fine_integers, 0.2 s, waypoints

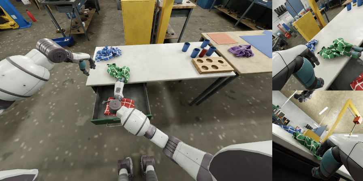R 673 74 793, 69 -19 -70, 68 -18 71, 45, tips 21 26 153, 30 91 154, 6 91 154. L 697 283 973, 0 1 -100, -94 34 0, 51, tips 21 -22 153, 30 -93 155, 6 -93 154. Base. Camera 178 -7 1444, 55 -5 -83, -9 -100 0
67314,7361,79287,19319,14856,6197,4541,2138,2554,15333,2982,9146,15449,590,9125,15428,69682,28262,97319,-18013,25656,30,5063,2102,-2217,15335,2980,-9319,15491,587,-9320,15443,0,0,0

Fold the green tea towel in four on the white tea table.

67406,7354,79280,19353,14889,6160,3916,2138,3054,15333,2982,9246,15449,590,8625,15428,69710,28266,97317,-18013,25657,30,5058,2103,-2228,15336,2982,-9380,15517,557,-9352,15383,9,-16,0
